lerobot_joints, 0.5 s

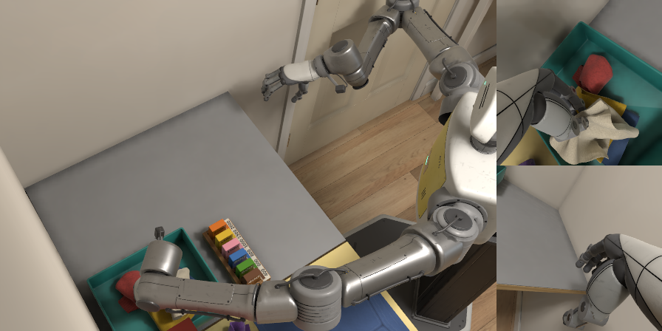R joints 47 70 -54 142 27 -67 70, 571 -183 118, 29 10 -95, 90 31 31, 75, tips 11 5 134, 25 96 136, 6 97 135, -11 97 131. L joints 93 67 -111 51 -64 70 -148, 700 472 95, -38 -28 -88, -72 -51 48, 1, tips 18 -46 133, 25 -63 135, 6 -63 134, -11 -59 131. Torso joints 577. Base. Camera 452 919 1504, 9 -52 -85, -96 -26 6
{"right_j1.pos": 46.9, "right_j2.pos": 70.3, "right_j3.pos": -53.6, "right_j4.pos": 142.0, "right_j5.pos": 27.3, "right_j6.pos": -66.7, "right_j7.pos": 69.9, "right_grip.pos": 72, "right_thumb_x.pos": 11.2, "right_thumb_y.pos": 5.3, "right_thumb_z.pos": 133.7, "right_index_x.pos": 24.8, "right_index_y.pos": 96.4, "right_index_z.pos": 135.7, "right_middle_x.pos": 6.4, "right_middle_y.pos": 96.5, "right_middle_z.pos": 135.4, "right_ring_x.pos": -11.4, "right_ring_y.pos": 97.4, "right_ring_z.pos": 131.0, "left_j1.pos": 92.5, "left_j2.pos": 67.4, "left_j3.pos": -110.6, "left_j4.pos": 50.9, "left_j5.pos": -63.5, "left_j6.pos": 69.9, "left_j7.pos": -148.1, "left_grip.pos": 1, "left_thumb_x.pos": 18.0, "left_thumb_y.pos": -46.3, "left_thumb_z.pos": 132.5, "left_index_x.pos": 24.9, "left_index_y.pos": -62.7, "left_index_z.pos": 134.8, "left_middle_x.pos": 6.2, "left_middle_y.pos": -63.2, "left_middle_z.pos": 134.5, "left_ring_x.pos": -11.1, "left_ring_y.pos": -58.9, "left_ring_z.pos": 131.4, "t1.pos": 576.6, "forward.pos": 0.0, "left.pos": 0.0, "turn_left.pos": 0.0}

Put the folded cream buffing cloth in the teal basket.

{"right_j1.pos": 46.9, "right_j2.pos": 70.3, "right_j3.pos": -53.6, "right_j4.pos": 142.1, "right_j5.pos": 27.3, "right_j6.pos": -66.6, "right_j7.pos": 69.9, "right_grip.pos": 72, "right_thumb_x.pos": 11.2, "right_thumb_y.pos": 4.9, "right_thumb_z.pos": 133.4, "right_index_x.pos": 24.7, "right_index_y.pos": 96.6, "right_index_z.pos": 135.7, "right_middle_x.pos": 6.3, "right_middle_y.pos": 96.2, "right_middle_z.pos": 135.4, "right_ring_x.pos": -11.5, "right_ring_y.pos": 97.7, "right_ring_z.pos": 131.0, "left_j1.pos": 87.2, "left_j2.pos": 60.8, "left_j3.pos": -109.1, "left_j4.pos": 34.1, "left_j5.pos": -57.8, "left_j6.pos": 76.4, "left_j7.pos": -158.5, "left_grip.pos": 0, "left_thumb_x.pos": 18.9, "left_thumb_y.pos": -60.0, "left_thumb_z.pos": 126.5, "left_index_x.pos": 23.4, "left_index_y.pos": -52.8, "left_index_z.pos": 131.1, "left_middle_x.pos": 6.1, "left_middle_y.pos": -58.4, "left_middle_z.pos": 132.5, "left_ring_x.pos": -11.1, "left_ring_y.pos": -58.8, "left_ring_z.pos": 131.3, "t1.pos": 576.7, "forward.pos": 0.0, "left.pos": 0.0, "turn_left.pos": 0.0}
